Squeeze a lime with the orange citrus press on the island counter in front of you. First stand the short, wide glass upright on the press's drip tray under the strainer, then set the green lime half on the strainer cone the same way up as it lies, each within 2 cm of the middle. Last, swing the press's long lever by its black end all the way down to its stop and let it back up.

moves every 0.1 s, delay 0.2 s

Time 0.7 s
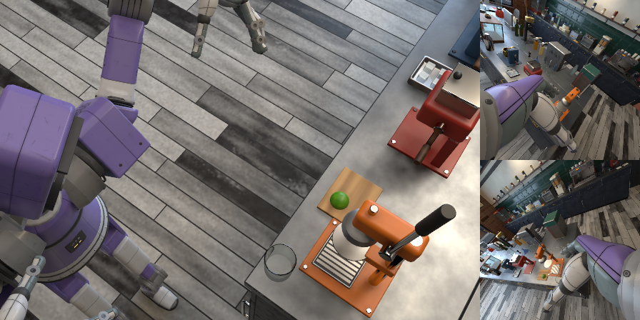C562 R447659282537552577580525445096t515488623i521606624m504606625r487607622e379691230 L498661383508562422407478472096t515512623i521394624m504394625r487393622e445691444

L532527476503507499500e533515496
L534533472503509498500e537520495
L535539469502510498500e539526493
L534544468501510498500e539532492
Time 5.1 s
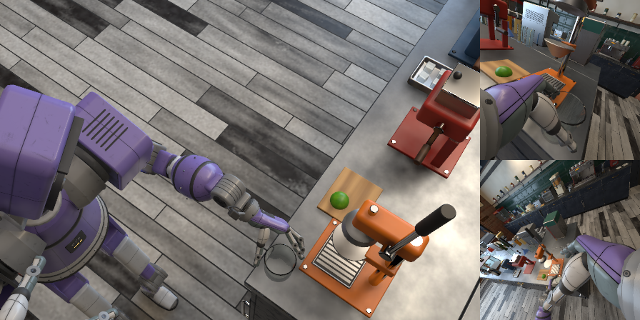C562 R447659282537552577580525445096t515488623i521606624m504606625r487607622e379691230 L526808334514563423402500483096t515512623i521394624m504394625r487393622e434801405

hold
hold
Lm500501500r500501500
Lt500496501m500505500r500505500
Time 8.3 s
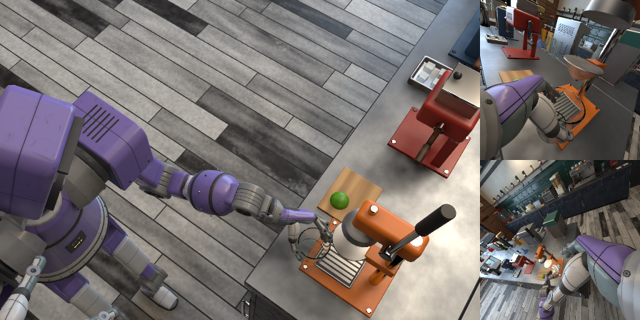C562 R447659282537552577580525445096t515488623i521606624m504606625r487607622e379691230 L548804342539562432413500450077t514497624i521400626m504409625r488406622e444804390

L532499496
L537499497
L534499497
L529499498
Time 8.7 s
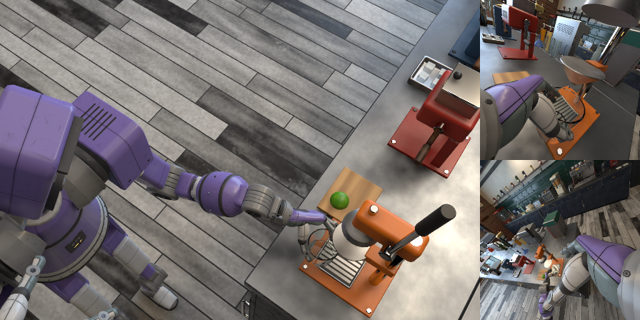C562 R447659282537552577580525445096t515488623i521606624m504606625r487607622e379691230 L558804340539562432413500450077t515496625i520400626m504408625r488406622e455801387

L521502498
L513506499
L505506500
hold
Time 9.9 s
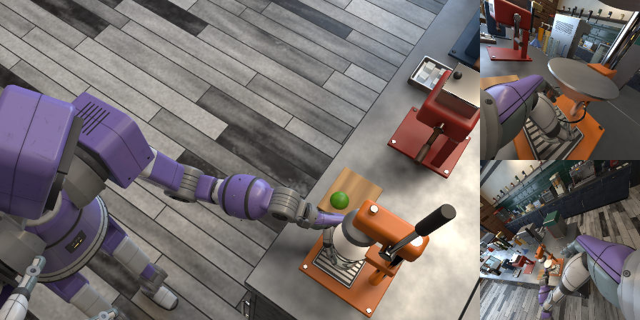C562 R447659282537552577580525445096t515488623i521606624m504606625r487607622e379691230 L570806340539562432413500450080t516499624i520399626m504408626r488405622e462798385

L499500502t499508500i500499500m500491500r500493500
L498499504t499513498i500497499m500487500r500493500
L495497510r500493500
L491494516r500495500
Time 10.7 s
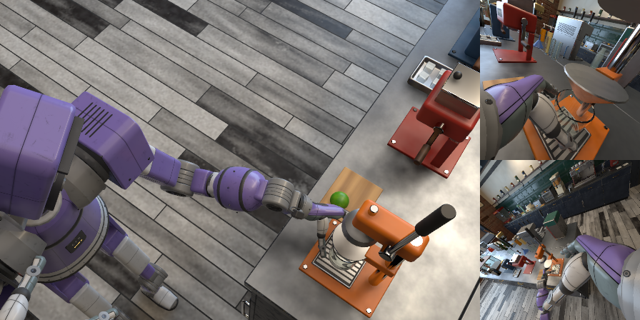C562 R447659282537552577580525446096t515488623i521606624m504606625r487607622e379691230 L565803349540563433414500448096t515513623i521397625m504394626r487393622e457800392

L493495544501491501500
L500503545502491501500
L504507542502492501500
L505508540501492501500
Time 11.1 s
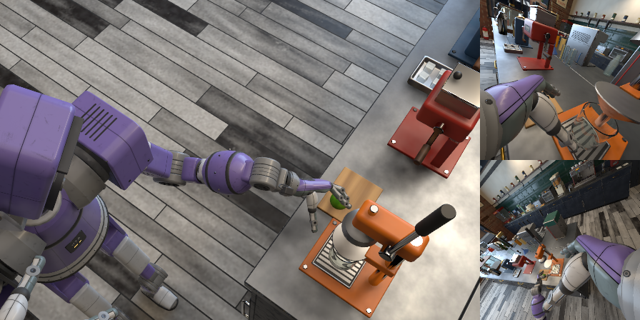C562 R447659282537552577580525446096t515488623i521606624m504606625r487607622e379691230 L561799367547564440421500438096t515512623i521399626m504394626r487393622e451800399

L505507534501493501500
L504507528501494501500
L503505523501496500500
L502504518501496500500
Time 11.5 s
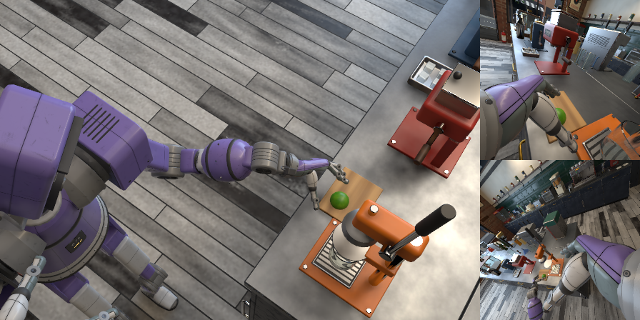C562 R447659282537552577580525445096t515488623i521606624m504606625r487607622e379691230 L563802383552566446429500430096t515512623i521399626m504394626r487393622e450799402

L501502510
hold
L500500500
hold
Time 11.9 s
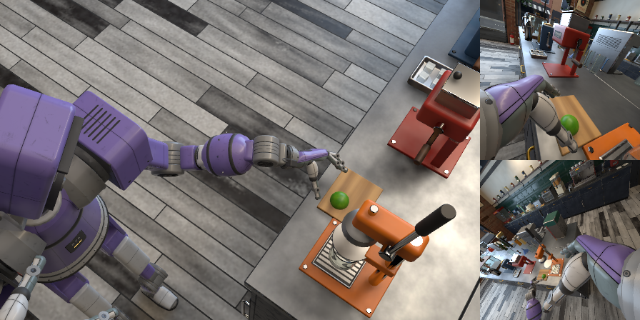C562 R447659282537552577580525445096t515488623i521606624m504606625r487607622e379691230 L564803389555567449432500427096t515512623i521399626m504394626r487393622e450799403

hold
Li499495498m500507500r500502500
Li497495498m500530495r500520501
Li495496498m501554475r501552487
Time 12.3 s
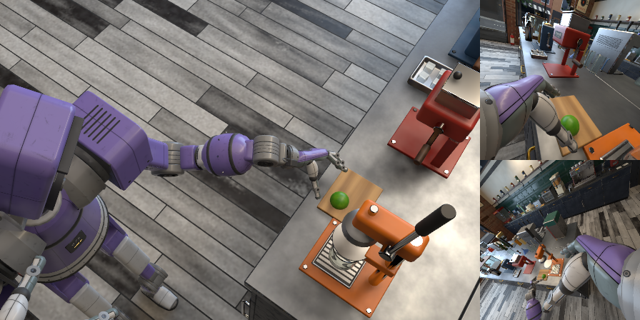C562 R447659282537552577580525445096t515488623i521606624m504606625r487607622e379691230 L563803389555567449432500427096t515512623i521399626m504394626r487393622e450799403

Li495496498m502553458r502563457
Lm502532456r502544447
Lm501511472r502516459
Lr501502485
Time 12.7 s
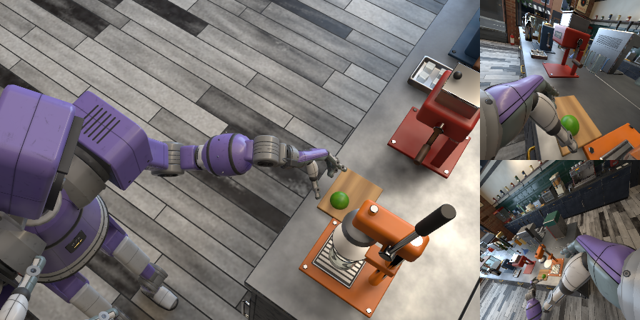C562 R447659282537552577580525445096t515488623i521606624m504606625r487607622e379691230 L563803389555567449432500427072t515512623i516398625m505451594r489454596e450799403

Lm500501496r500500494
L501502499t500498501i500503501r500500497
L505508496t500492501i500505500m500500499
L509516492t500490501e505501495
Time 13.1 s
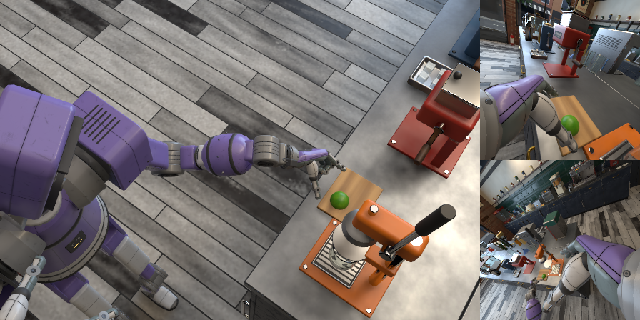C562 R447659282537552577580525445096t515488623i521606624m504606625r487607622e379691230 L564804389555567449432500427070t516512623i515398625m506457575r490460568e450799403

L511520489t500493501
L511521489i500498499
L510519490
L508515492t499500499i500491498
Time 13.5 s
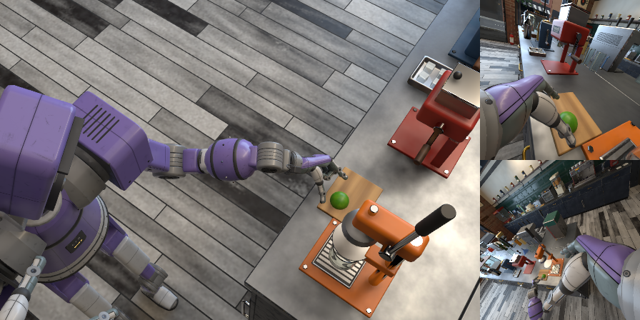C562 R447659282537552577580525445096t515488623i521606624m504606625r487607622e379691230 L567810386555567449432500427056t516503626i515407627m506457574r490460566e452799400

L507512493t499500500i500494499
L505509495t500495501i500501500m500500498r500500498
L502505498t500499500i500501500m501500500r500499500
Li500502499m500500501
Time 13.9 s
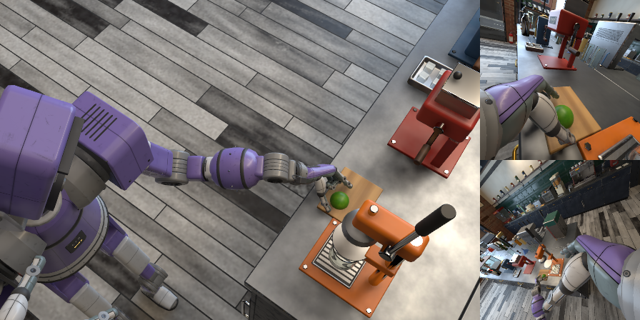C562 R447659282537552577580525445096t515488623i521606624m504606625r487607622e379691230 L571817382554567449432500427059t515503625i515401626m506457574r490460566e454800396

Li500498500m500500501r500500501
Lt500495501i500504501m500500499r500500499
Lt500498500i500503500m500500499r500501500
Lt500498499i500500499
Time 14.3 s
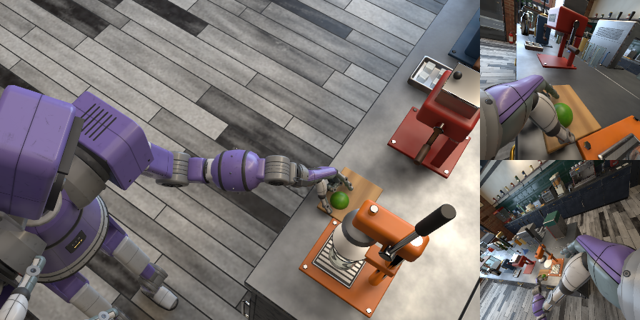C562 R447659282537552577580525445096t515488623i521606624m504606625r487607622e379691230 L571817382555567449432500427057t515501625i515403626m506457575r490459566e454800396

Lt500500499i500494498m500500501r500500501
Lt500498499
Lt500495500
Lt500495500i500495498
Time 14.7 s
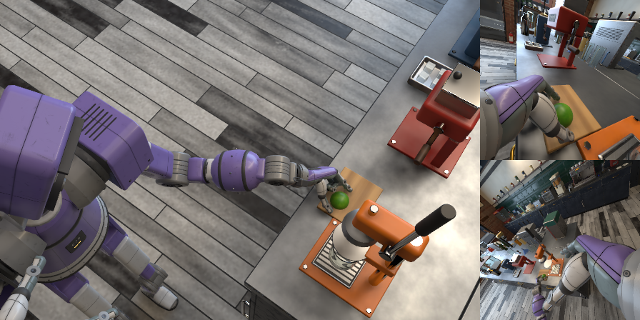C562 R447659282537552577580525445096t515488623i521606624m504606625r487607622e379691230 L571817382555567449432500427051t515498624i515408627m506457574r490460566e454800396

Lt500495500i500491498
Lt500495500
Lt500495500
Lt500496500
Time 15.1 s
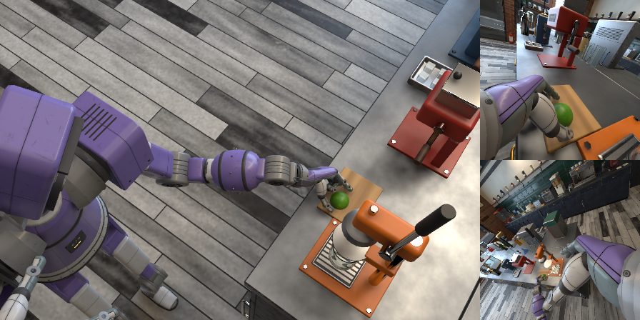C562 R447659282537552577580525445096t515488623i521606624m504606625r487607622e379691230 L571817382555567449432500427048t515493624i515403627m506457574r490460566e454800396

Lt500496500
Lt500496500
hold
Lt500497500
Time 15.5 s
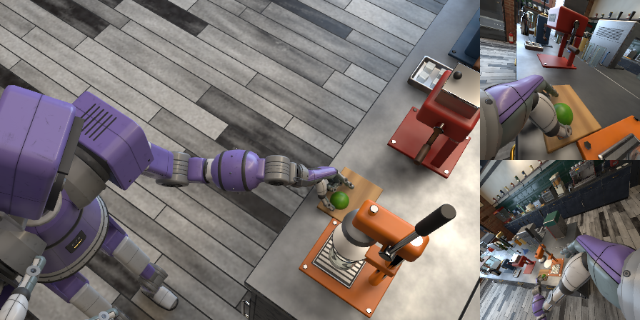C562 R447659282537552577580525445096t515488623i521606624m504606625r487607622e379691230 L571817382555567449432500427045t515488624i515399625m506457574r490460566e454800396

hold
hold
Lt500498500
hold
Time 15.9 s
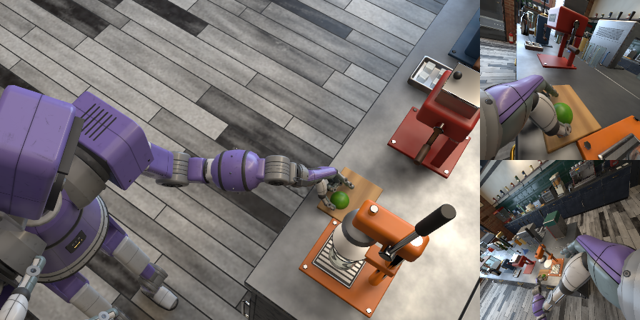C562 R447659282537552577580525445096t515488623i521606624m504606625r487607622e379691230 L571817382555567449432500427042t515485624i515399625m506457574r490460566e454800396

hold
hold
Li500503501m500500499r500500499
Lt500495499i500508502m500500497r500500497
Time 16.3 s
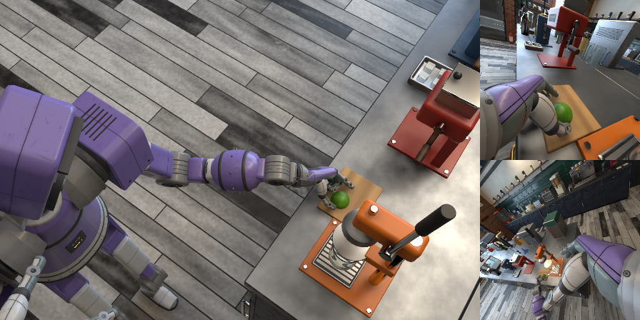C562 R447659282537552577580525445096t515488623i521606624m504606625r487607622e379691230 L571817382555567449432500427041t515484624i515399625m506457574r490460566e454800396

Lt500490499i500512503
Lt500490499i500511502m500500497r500500497
Lt500492499i500508501m500500497r500500497
Lt500503501i500494498m500500503r500500503
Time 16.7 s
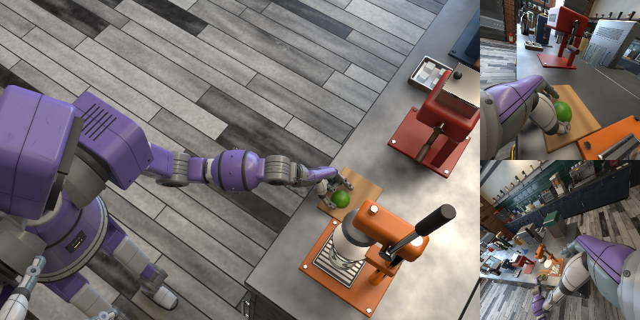C562 R447659282537552577580525445096t515488623i521606624m504606625r487607622e379691230 L571817382555567449432500427031t515478624i515408627m506456572r490460564e454800396

Li500491498
Lt500499500i500497500m500500502r500500502
Lt500490498i500509501m500500497r500500497
Lt500488497i500512501r500500497
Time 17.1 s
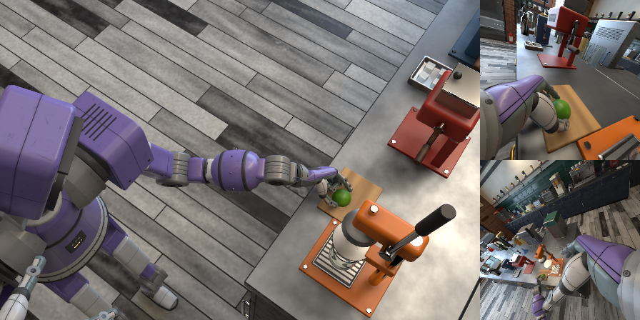C562 R447659282537552577580525445096t515488623i521606624m504606625r487607622e379691230 L571817382555567449432500427032t515478624i515404626m506457574r490460566e454800396

Lt500500501i500497498m500500502r500500502
Lt500503501i500493499m500500503r500500503
Lt501498500i500500501m500500501r500500501
Lt501489497i500510501m500500497r500500497
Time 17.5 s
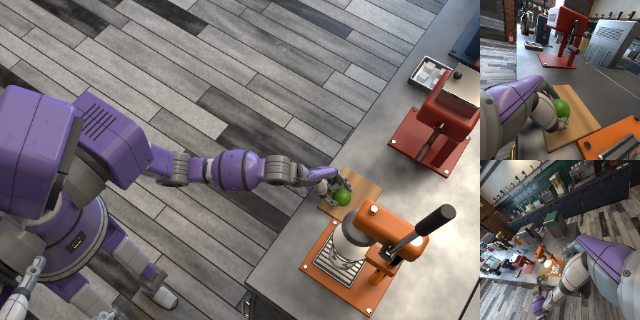C562 R447659282537552577580525445096t515488623i521606624m504606625r487607622e379691230 L571817382555567449432500427025t515473624i515408626m506457572r490460565e454800396

Li500513501
Lt499505501i500492498m500500502r500500502
Lt500501500i500496499m500500503r500500502
Lt500496499i500502501m500500499r500499500
